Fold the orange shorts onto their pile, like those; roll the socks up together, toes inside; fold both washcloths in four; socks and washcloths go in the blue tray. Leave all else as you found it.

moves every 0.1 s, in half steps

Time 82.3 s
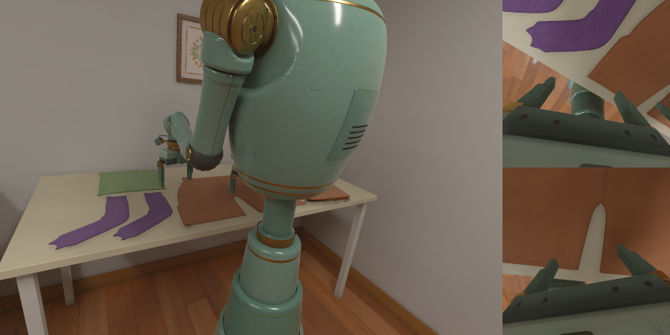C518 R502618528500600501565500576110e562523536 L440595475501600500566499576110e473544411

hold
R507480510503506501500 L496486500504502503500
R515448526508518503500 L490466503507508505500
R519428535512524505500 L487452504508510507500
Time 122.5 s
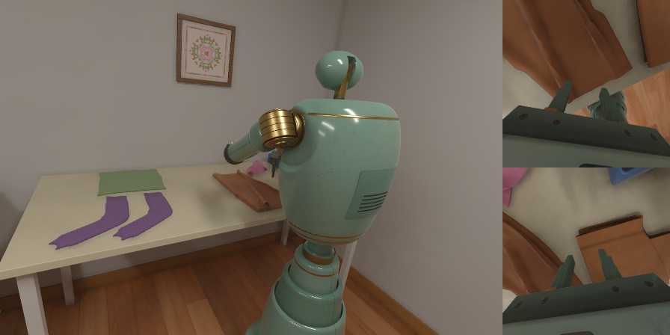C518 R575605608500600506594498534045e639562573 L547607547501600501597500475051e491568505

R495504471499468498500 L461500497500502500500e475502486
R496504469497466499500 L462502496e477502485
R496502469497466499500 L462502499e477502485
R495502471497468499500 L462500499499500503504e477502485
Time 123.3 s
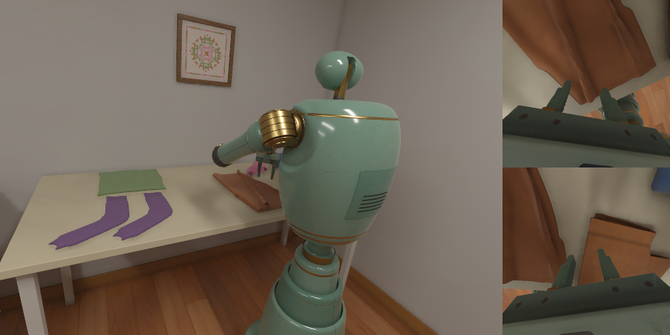C518 R573607595499600503566499575042e641565571 L530608546500600500596500473055e480569497

R495504471499466498500 L462502499
R495504471499468498500e496514493 L462502499500500500503
R496504469497468499500 L462500496
R496504469497466499497 L461500497
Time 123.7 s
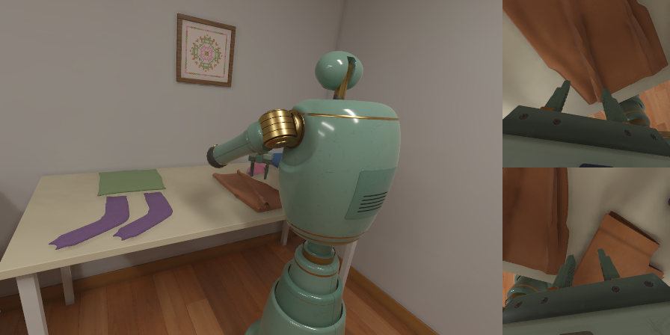C518 R572608590499600501547499588042e641568570 L523608546501600500596500473058e476570492

R495504471497466499500 L462500499e487504482
R496506469497468499500 L462502499498504501500e489506483
R495512462499470498500 L466508503499514503500
R495516458500470500500 L469512509501522502500
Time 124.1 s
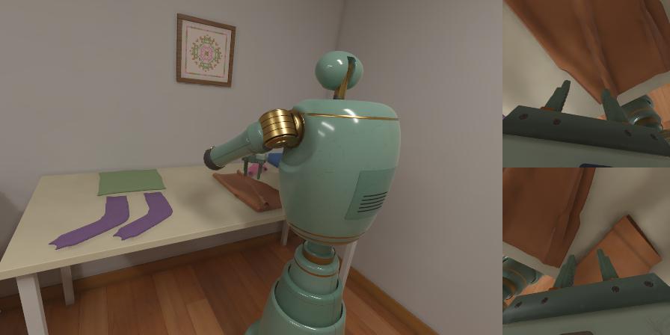C518 R571610581500600500521500598039e640570569 L514610546500600500594500466058e473571489

R495518453500470500500 L470514512500526500500
R497520453500470500500 L473514513500528500500
R495520453500470500500 L473514513501528502500
R494520452500470500500e495526480 L470512512501528502500
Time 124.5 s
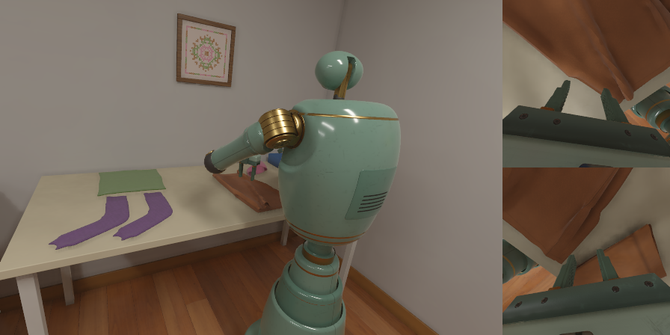C518 R569615571500600500498500600039e640574566 L507613549500600500585500447058e474574487

R494520452500470500500e495528480 L470512512501528502500
R495520453500470500497e496524482 L472514511500526500500
R495520453498470501497 L471514514500526500500
R495520453498470501500 L471514514501528502500e513514498
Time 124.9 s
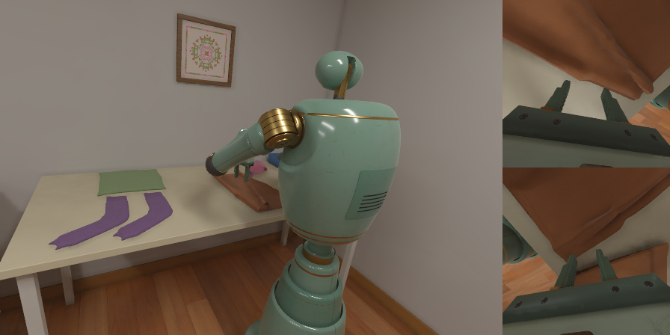C518 R568619561500600500475500597036e639579562 L501616552501600500572499430058e476576486

R497520453500470500500 L472514511501528502500
R496520451500468500500 L472512511501528502500
R494520452500470500500 L470512512501528502500
R494520456500472500500 L472512511500526500500
